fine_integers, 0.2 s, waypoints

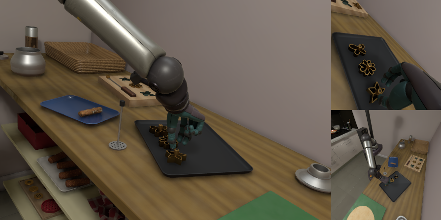R 518 -432 59, 6 2 -100, 97 21 7, 27, tips 15 26 124, 24 68 125, 6 67 125, -10 40 66, -22 39 60. Base. Camera -30 -936 412, 65 68 -34, 75 -64 15
51841,-43165,5914,19446,24151,801,2651,1538,2602,12443,2403,6772,12517,636,6732,12530,-1002,4021,6590,-2162,3861,5959,0,0,0

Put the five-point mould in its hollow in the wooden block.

51914,-43036,4205,19404,24110,675,1936,1538,3002,12443,2403,6372,12517,636,6232,12530,-1004,4026,6607,-2139,3855,5951,6,71,3
